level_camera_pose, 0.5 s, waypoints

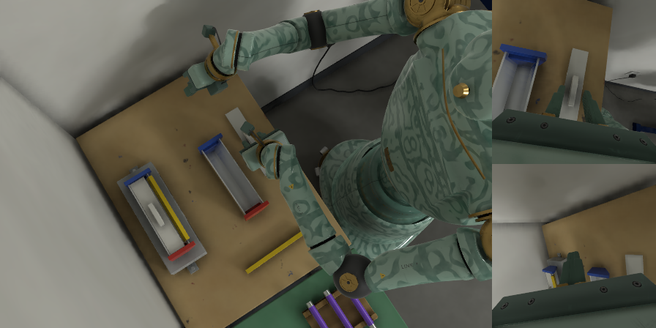R -141 1182 451, -57 82 -11, 69 54 48, 0. L 9 1309 362, -28 84 46, 85 -1 53, 34. Base. Camera 2206, -1 97 22, 100 1 0
R465795363443582489569554548000 L502827341472584546585499553034 B500500500

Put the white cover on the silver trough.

L501830342471584547585499553034 B500500499
